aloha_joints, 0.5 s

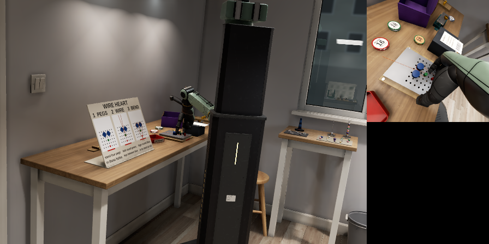R joints -39 -8 119 -17 -98 69, 396 210 57, -18 26 -95, 81 -50 -29, 58, tips 19 2 149, 19 107 150, 8 52 90, -13 48 80. Torso joints 764. Base. Camera -1837 470 581, 97 -12 -20, -10 -99 9
[-0.674, -0.132, 2.074, -0.299, -1.714, 1.210, 0.51, 0.019, 0.002, 0.149, 0.019, 0.107, 0.150, 0.008, 0.052, 0.090, -0.013, 0.048, 0.080, 0.764, 0.000, 0.000, 0.000]

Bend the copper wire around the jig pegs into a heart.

[-0.664, -0.076, 2.099, -0.297, -1.792, 1.179, 0.51, 0.019, 0.003, 0.149, 0.019, 0.109, 0.150, 0.007, 0.053, 0.089, -0.013, 0.048, 0.079, 0.764, 0.000, 0.000, 0.000]
